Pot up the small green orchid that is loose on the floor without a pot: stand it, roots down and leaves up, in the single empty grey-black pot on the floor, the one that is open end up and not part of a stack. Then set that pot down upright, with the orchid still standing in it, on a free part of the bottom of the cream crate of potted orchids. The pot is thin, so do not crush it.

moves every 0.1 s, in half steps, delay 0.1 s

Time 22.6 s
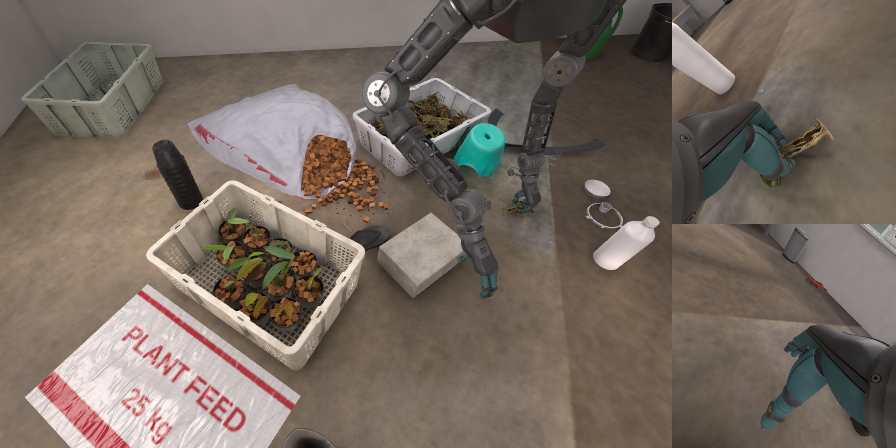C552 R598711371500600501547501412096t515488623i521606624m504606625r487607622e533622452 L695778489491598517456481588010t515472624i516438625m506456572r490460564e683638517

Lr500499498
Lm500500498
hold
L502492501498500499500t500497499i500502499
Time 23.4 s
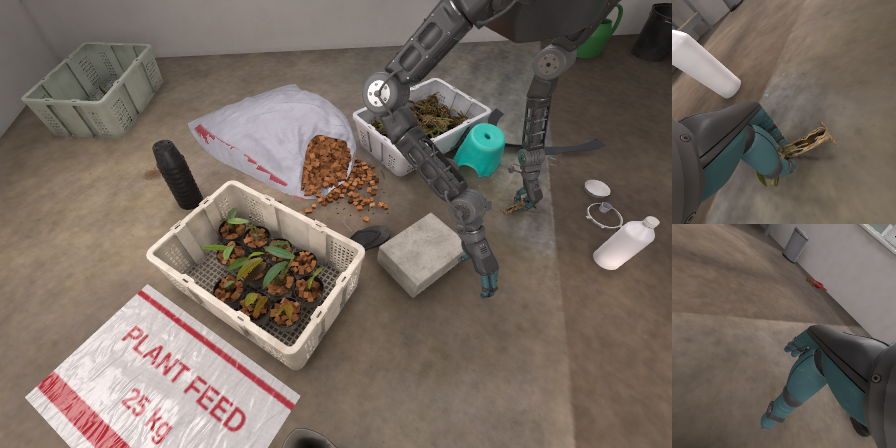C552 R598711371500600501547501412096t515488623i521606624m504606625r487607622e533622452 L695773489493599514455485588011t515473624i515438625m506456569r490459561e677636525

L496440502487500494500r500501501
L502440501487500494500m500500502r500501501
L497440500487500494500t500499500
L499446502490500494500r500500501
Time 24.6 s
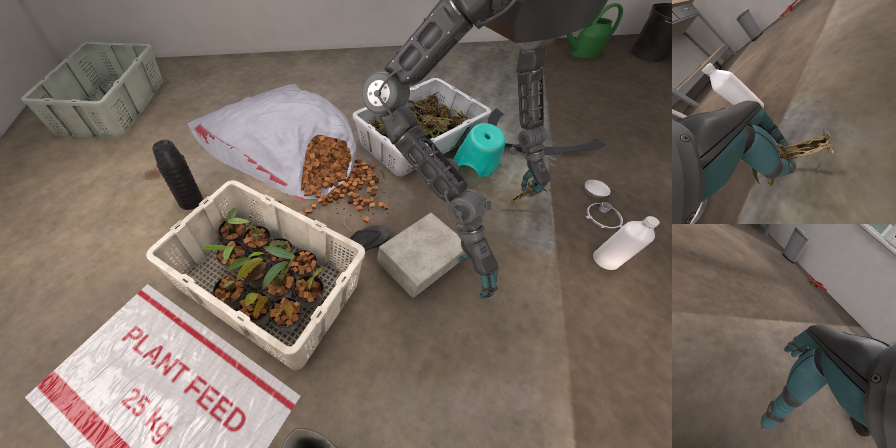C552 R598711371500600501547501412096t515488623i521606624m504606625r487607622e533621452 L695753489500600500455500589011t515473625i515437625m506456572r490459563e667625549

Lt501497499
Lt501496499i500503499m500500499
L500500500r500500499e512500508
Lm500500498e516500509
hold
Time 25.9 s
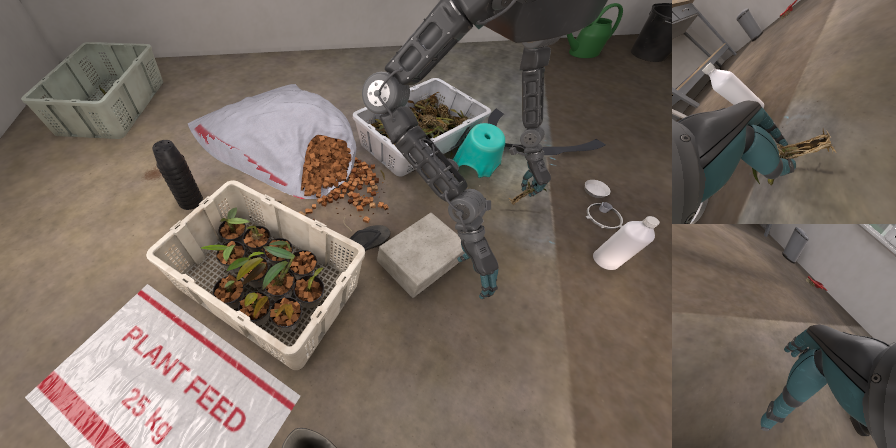C552 R598711371500600501547501412096t515488623i521606624m504606625r487607622e533621452 L695753489500600500455500589010t516472624i515437625m507456570r490459563e672626552

hold
Le523502510
Le527500508
Le533502511
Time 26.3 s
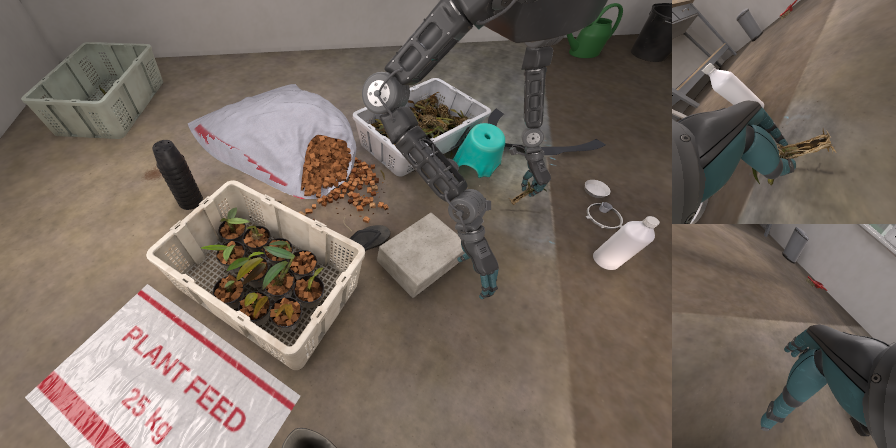C552 R598711371500600501547501412096t515488623i521606624m504606625r487607622e533622452 L695753489500600500455500589010t516472624i515437625m507456570r490459563e675626553

Le535502509
Le540502509
Le547502507
L500500500e555502504
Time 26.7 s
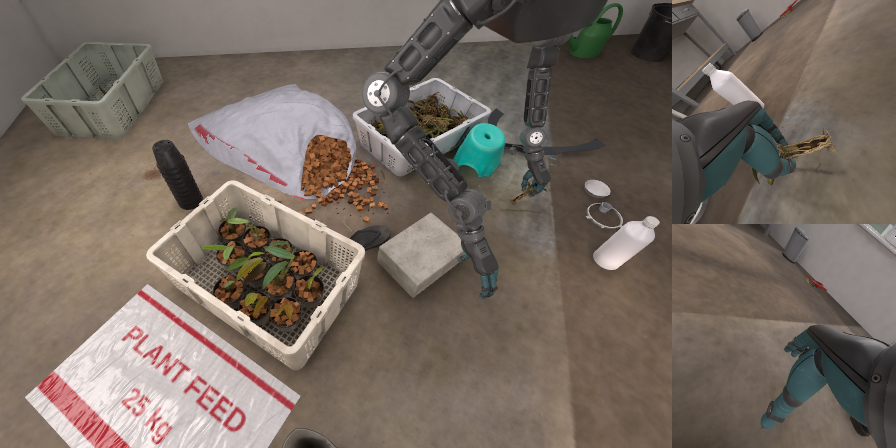C552 R598711371500600501547501412096t515488623i521606624m504606625r487607622e533621452 L695753489500600500455500589010t516472624i515437625m507456570r490459563e683626555

Le561504500
Le564504497
L498500499e566504492
Le566504486
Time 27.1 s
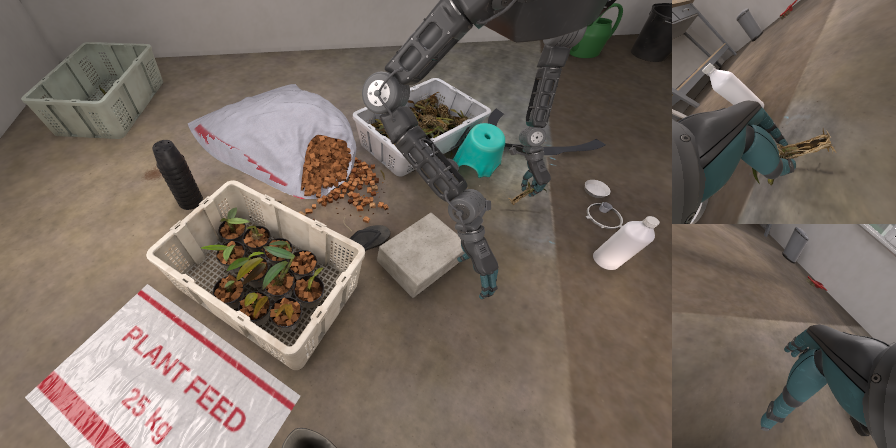C552 R598711371500600501547501412096t515488623i521606624m504606625r487607622e533621452 L695753489501600500455500589010t516472624i515437625m507456570r490459563e694627555

L502496504503498500500e548500494
L509488511505496497500e520494507
L518474519509492489500e499484526
L527460529513488482500e492478536
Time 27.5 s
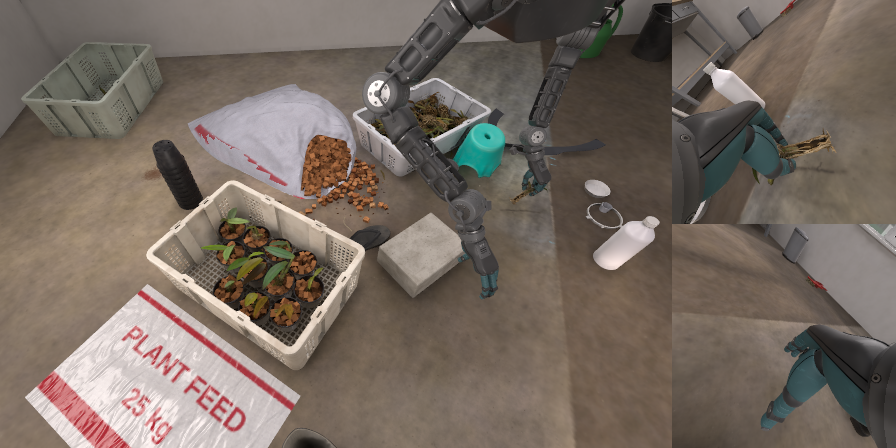C552 R599711371500600501547501412096t515488623i521606624m504606625r487607622e533622452 L696752490502600502454499589010t516472624i515437625m507456570r490459563e704627555

L534450538520484477500e490474542
L538444542521482476500e490472539
L541442541522480474500
L541444541521480473500
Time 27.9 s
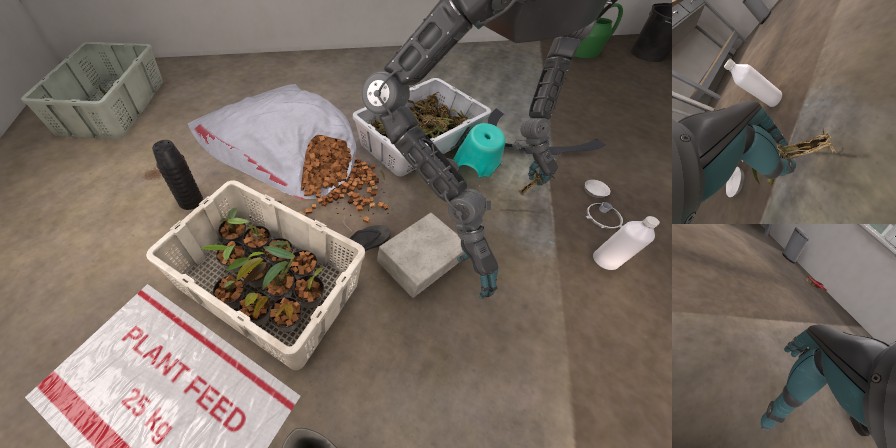C552 R598711371500600501547501412096t515488623i521606624m504606625r487607622e533621452 L702742497515598514445496583010t516472624i515437625m507456570r490459563e702621562

L539444540521480473500
L539444540521480473500
L541444541522480474500
L544444541522482474500
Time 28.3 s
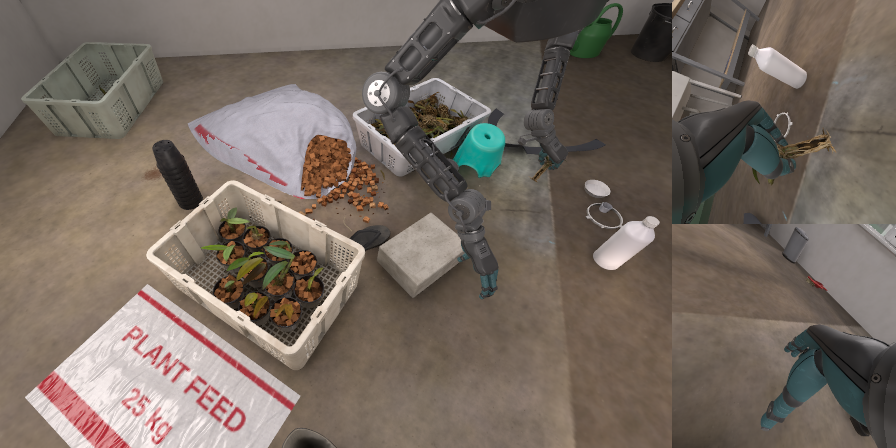C552 R598711371500600501547501412096t515488623i521606624m504606625r487607622e533621452 L711730506529591531433496574010t516472624i515437625m507456570r490459563e699617568

L541446539522482474500
L536450537520482475500
L530460529516486479500
L521472521512490486500
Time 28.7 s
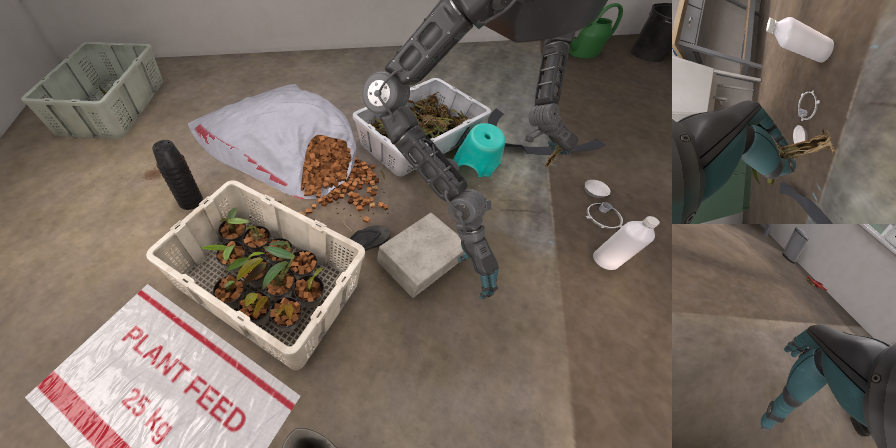C552 R598711371500600501547501412096t515488623i521606624m504606625r487607622e533621452 L720719515538579548423498564010t516472624i515437625m507456570r490459563e696615570

L514486512507494492500
Lt499497500
L500498500501500498500
hold
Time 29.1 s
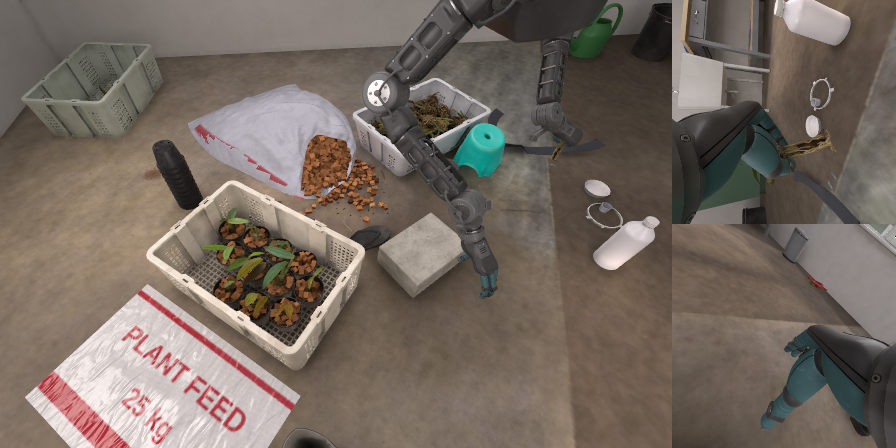C552 R598711371500600501547501412096t515488623i521606624m504606625r487607622e533621452 L723715518541574554420500560010t516472624i515438625m507456570r490459563e695614571

hold
B500499501
B497494505
B493484513
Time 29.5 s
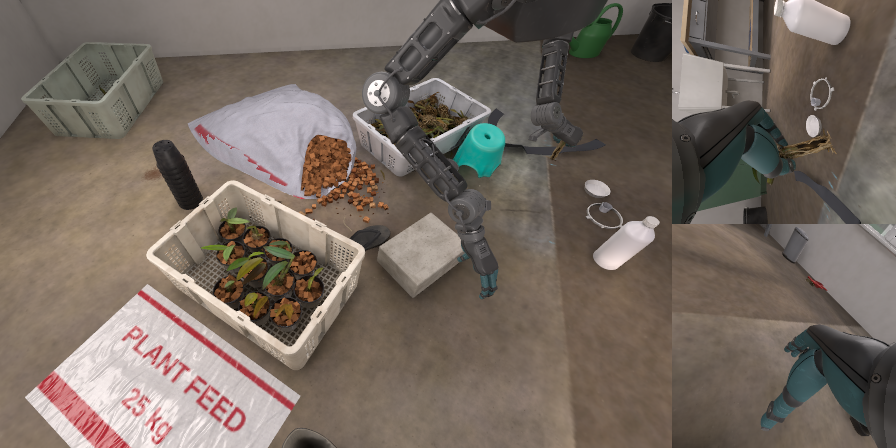C552 R598711371500600501547501412096t515488623i521606624m504606625r487607622e533621452 L723715518541573554420500560010t515472625i515438625m507456570r490459563e695614571

B489472522
B484461531
B479453539
B474446545
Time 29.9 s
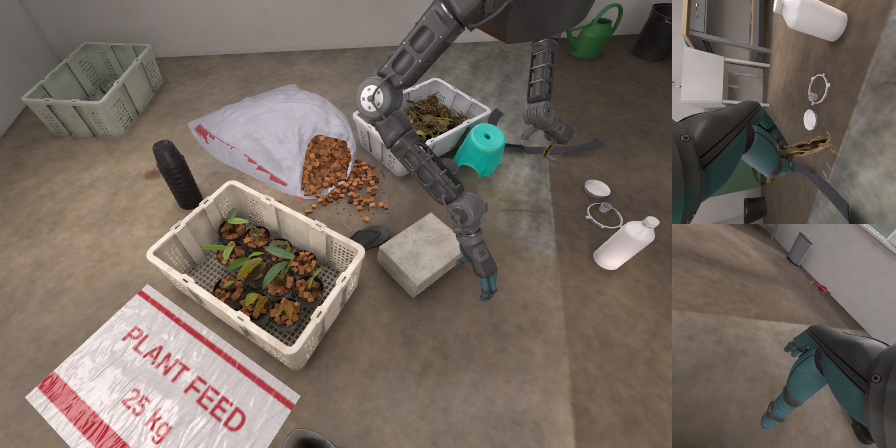C552 R596711368500600501552501414096t515488623i521606624m504606625r487607622e525621445 L712715522538573557417500556010t515472625i515438625m507456570r490459563e680614573

B470441550
B467439552
B464439553
B462442552
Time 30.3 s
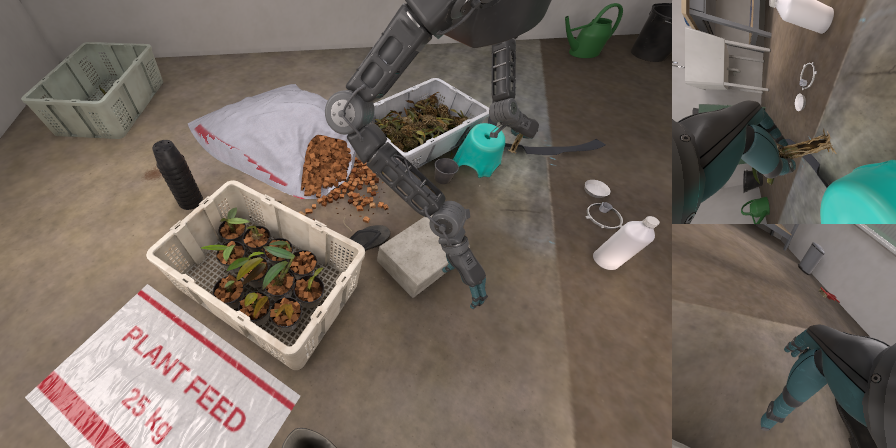C552 R586711363500600501563501422096t515488623i521606624m504606625r487607622e507621430 L681715531530573561410500544010t515472625i515438625m507456570r490459563e643614577

B462446550
L503500503 B464452546
B467459540
B472468533
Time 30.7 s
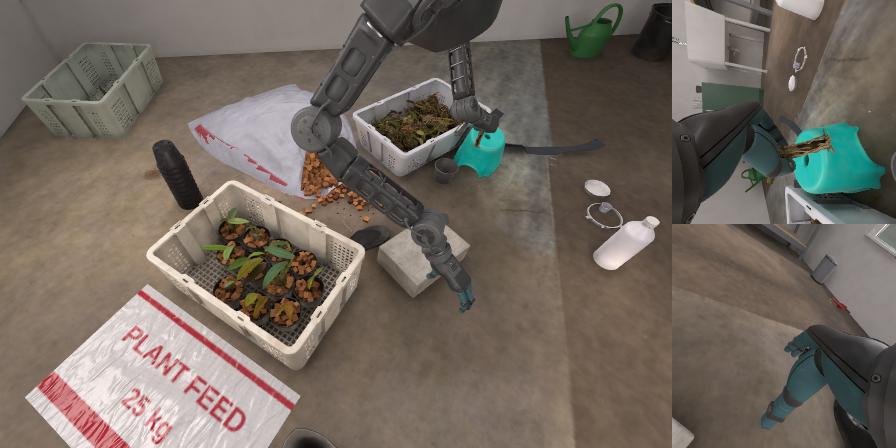C552 R576711360500600501573501432096t515488623i521606624m504606625r487607622e489621415 L646715539521573565405499531010t515472625i515438625m507456570r490459563e603614580

B478477524
B486486515
hold
hold
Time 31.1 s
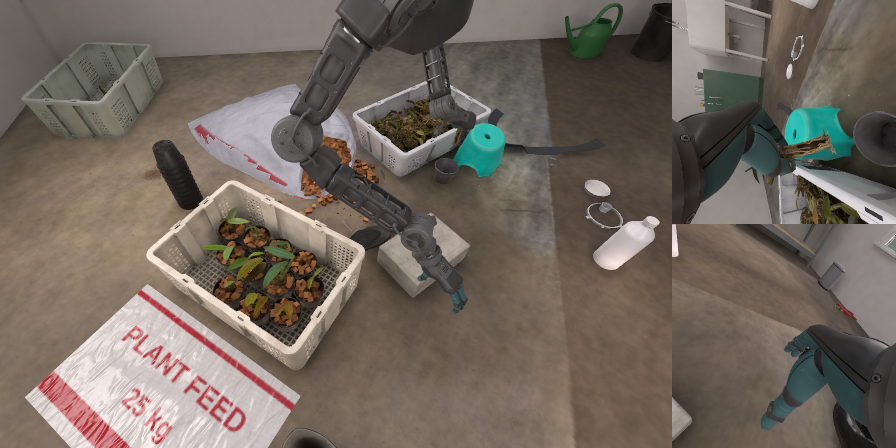C552 R571711359500600501578501437096t515488623i521606624m504606625r487607622e480621408 L627715543516573566403499524010t515472625i515438625m507456570r490459563e582614581

hold
Lt501497499
hold
hold
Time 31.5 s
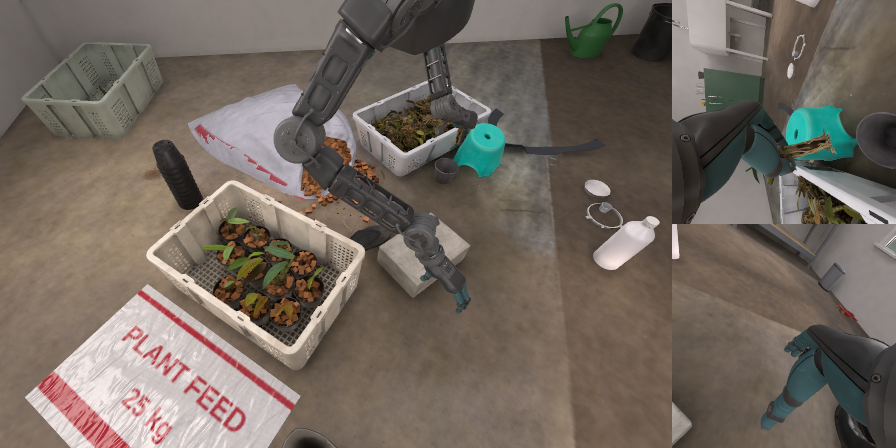C552 R573711359500600501578500437096t515488623i521606624m504606625r487607622e481621408 L629715543516573566403500524010t515472625i515438625m507456570r490459563e582614581

hold
hold
hold
hold
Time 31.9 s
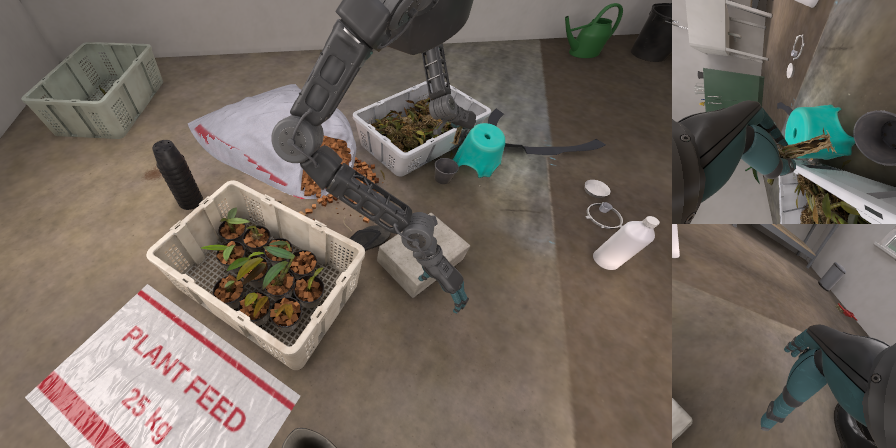C552 R572711359500600501578501437096t515488623i521606624m504606625r487607622e480621408 L628715543516573566403500524010t515472624i515438625m507456570r490459563e581614581

L497502500
L496516499
L497534497
L498552496
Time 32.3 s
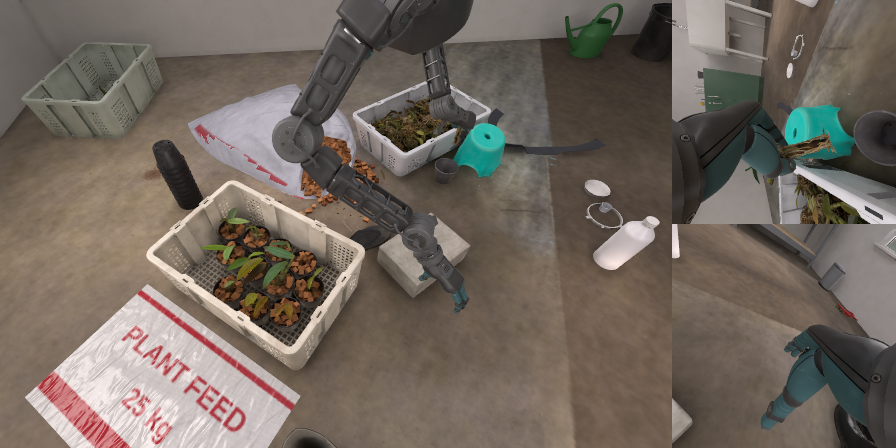C552 R572711359500600501578501437096t515488623i521606624m504606625r487607622e480621408 L628716544516573566403500524010t515472624i515438625m507456570r490459563e581615580

L495564493
L494570495
L491572495
L493572496
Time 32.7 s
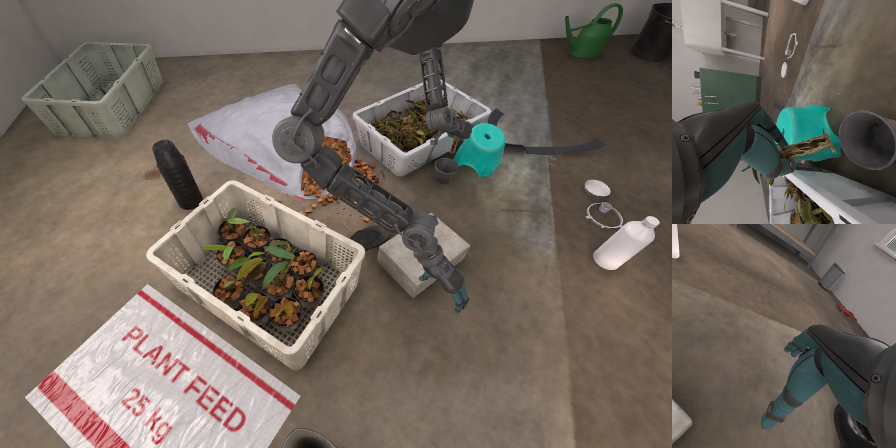C552 R572711359500600501578501437096t515488623i521606624m504606625r487607622e480621408 L627728543516573566403500524010t515472624i515438625m507456570r490459563e582621573

L494572495
L497570497
L498570499
L498570499
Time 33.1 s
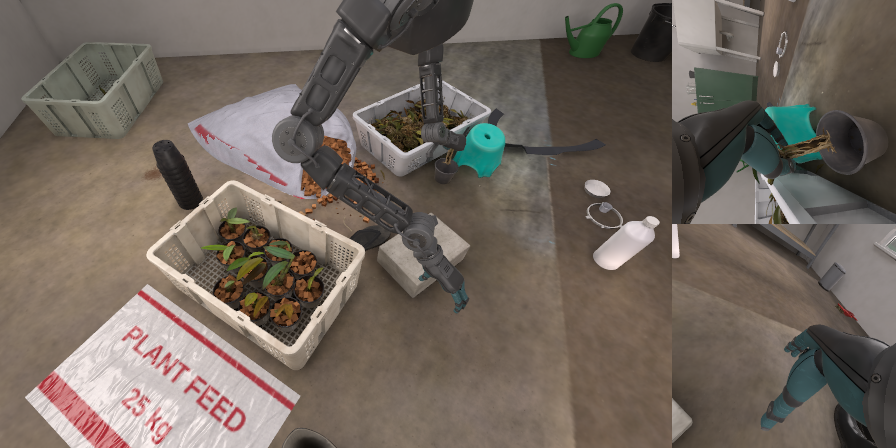C552 R572711359500600501578501437096t515488623i521606624m504606625r487607622e480621408 L626743542516573566403500524010t515472624i515438625m507456570r490459563e585628562

L501568498
L501556498
L500542500
L499530502
